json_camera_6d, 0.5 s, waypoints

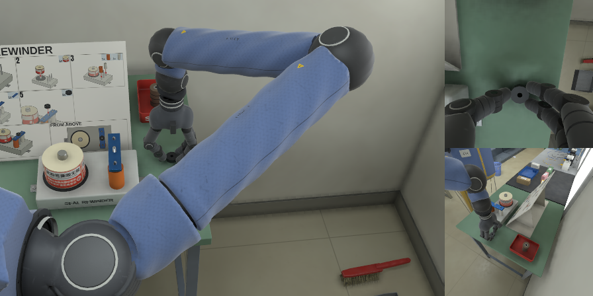R -137 16 1621, -6 70 71, 99 -7 15, 23, tips 0 -24 176, 15 21 178, -15 21 178. Camera 1203, 7 -70 -71
{"arm": {"position": [-0.137, 0.016, 1.621], "rotation": [-0.156, -0.708, 0.689, 0.986, -0.067, 0.154], "gripper": 0.023, "thumb": [0.000, -0.024, 0.176], "index": [0.015, 0.021, 0.178], "middle": [-0.015, 0.021, 0.178]}}

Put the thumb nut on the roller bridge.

{"arm": {"position": [-0.134, -0.019, 1.585], "rotation": [-0.147, -0.713, 0.686, 0.987, -0.062, 0.146], "gripper": 0.004, "thumb": [0.000, -0.010, 0.171], "index": [0.015, 0.010, 0.175], "middle": [-0.015, 0.010, 0.174]}}
